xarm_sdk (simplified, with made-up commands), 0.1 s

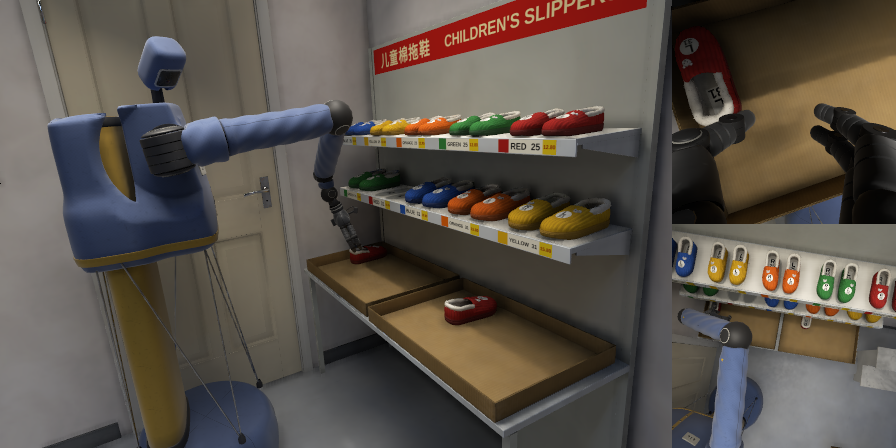R 765 180 144, 34 -10 -93, -23 -97 2, 72, tips 0 -48 176, 15 47 178, -15 46 178. Base. Camera 171 -1548 729, 27 93 -26, 95 -31 -9
arm.set_servo_cartesian([764.7, 180.3, 143.9, 178.6, -21.1, -13.0])
arm.set_gripper_position(400)
arm.move_thumb(0.0, -47.8, 176.2)
arm.move_index(15.2, 46.6, 178.2)
arm.move_middle(-15.2, 46.3, 177.8)
base.move(0.0, 0.0, 0.0)

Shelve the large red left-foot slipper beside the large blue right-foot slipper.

arm.set_servo_cartesian([789.5, 225.3, 127.8, 179.3, -24.6, -3.7])
arm.set_gripper_position(401)
arm.move_index(15.2, 46.3, 178.2)
arm.move_middle(-15.2, 46.0, 177.9)
